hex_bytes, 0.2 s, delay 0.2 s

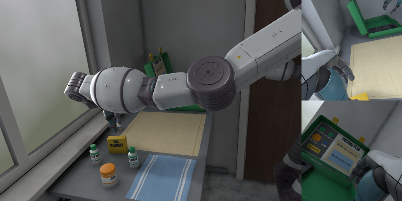R 349 445 1452, -57 79 24, -72 -62 31, 55, tips 21 20 153, 30 96 155, 6 96 154. L -189 424 850, 26 97 0, 2 0 -100, 50, tips 22 -23 153, 30 -93 155, 6 -94 154. Base. Camera 560, -3 36 93, 100 9 0

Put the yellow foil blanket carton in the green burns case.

8028038038008008008828008008008008008008008008007CE80B8937F680780F8C1800800800800800800800800800800800800
